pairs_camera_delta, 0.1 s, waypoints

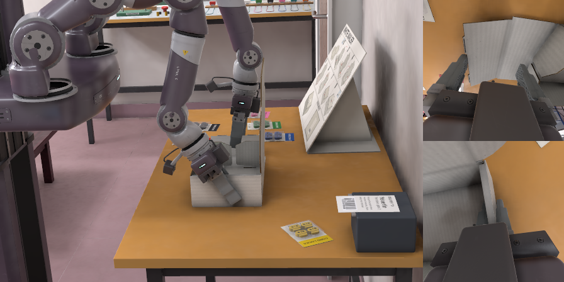R 50 120 1555, 60 78 21, -10 33 -94, 13. L 69 -9 1858, -12 94 31, -15 29 -95, 94. Base. Camera 652, -5 -94 -33

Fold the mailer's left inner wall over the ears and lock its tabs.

R: position x=+2 y=+5 z=+3 rotation rx=+0.0 ry=+0.3 rz=-1.6 grip=-6 | L: position x=-1 y=+4 z=-3 rotation rx=-1.5 ry=+0.2 rz=+0.8 grip=-2 | base forward=+0 left=+1 turn_left=+0.0
